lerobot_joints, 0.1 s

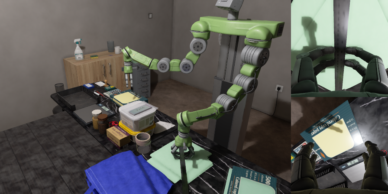R joints 57 24 50 37 122 145 6, 374 -650 198, 0 0 -100, 52 86 0, 126, tips 18 -74 147, 18 74 147, -18 74 147, -18 -74 147. L joints -10 12 31 52 141 117 -74, 560 114 15, 0 0 -100, 72 -70 0, 22, tips 18 20 131, 18 -18 131, -18 -18 131, -18 20 131. Torso joints 672. Camera 1355 753 867, -58 -70 -43, -77 64 -1
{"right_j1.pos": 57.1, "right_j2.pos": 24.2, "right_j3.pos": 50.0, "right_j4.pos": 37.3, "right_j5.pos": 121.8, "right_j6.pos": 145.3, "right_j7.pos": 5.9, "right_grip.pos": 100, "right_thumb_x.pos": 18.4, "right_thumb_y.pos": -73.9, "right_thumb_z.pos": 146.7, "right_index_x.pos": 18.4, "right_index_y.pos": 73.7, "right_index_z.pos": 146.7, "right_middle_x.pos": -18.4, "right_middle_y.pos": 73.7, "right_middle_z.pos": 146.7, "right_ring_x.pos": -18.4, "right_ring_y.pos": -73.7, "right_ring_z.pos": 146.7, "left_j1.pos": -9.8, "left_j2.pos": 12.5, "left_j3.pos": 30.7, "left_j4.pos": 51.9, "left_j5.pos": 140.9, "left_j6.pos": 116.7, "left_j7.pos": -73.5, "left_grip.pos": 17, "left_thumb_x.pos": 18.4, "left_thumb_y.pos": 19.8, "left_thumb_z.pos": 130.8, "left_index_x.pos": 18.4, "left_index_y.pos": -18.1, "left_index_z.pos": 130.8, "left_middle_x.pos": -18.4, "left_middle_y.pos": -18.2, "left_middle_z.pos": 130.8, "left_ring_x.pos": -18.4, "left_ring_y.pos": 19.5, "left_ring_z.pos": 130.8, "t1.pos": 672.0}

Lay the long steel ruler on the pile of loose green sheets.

{"right_j1.pos": 57.1, "right_j2.pos": 24.1, "right_j3.pos": 50.0, "right_j4.pos": 37.3, "right_j5.pos": 121.8, "right_j6.pos": 145.3, "right_j7.pos": 5.9, "right_grip.pos": 100, "right_thumb_x.pos": 18.4, "right_thumb_y.pos": -73.8, "right_thumb_z.pos": 146.7, "right_index_x.pos": 18.4, "right_index_y.pos": 73.6, "right_index_z.pos": 146.7, "right_middle_x.pos": -18.4, "right_middle_y.pos": 73.6, "right_middle_z.pos": 146.7, "right_ring_x.pos": -18.4, "right_ring_y.pos": -73.6, "right_ring_z.pos": 146.7, "left_j1.pos": -9.8, "left_j2.pos": 12.4, "left_j3.pos": 30.3, "left_j4.pos": 52.1, "left_j5.pos": 141.4, "left_j6.pos": 115.9, "left_j7.pos": -73.1, "left_grip.pos": 15, "left_thumb_x.pos": 18.4, "left_thumb_y.pos": 19.8, "left_thumb_z.pos": 130.3, "left_index_x.pos": 18.4, "left_index_y.pos": -17.6, "left_index_z.pos": 130.3, "left_middle_x.pos": -18.4, "left_middle_y.pos": -18.2, "left_middle_z.pos": 130.3, "left_ring_x.pos": -18.4, "left_ring_y.pos": 19.1, "left_ring_z.pos": 130.3, "t1.pos": 672.1}
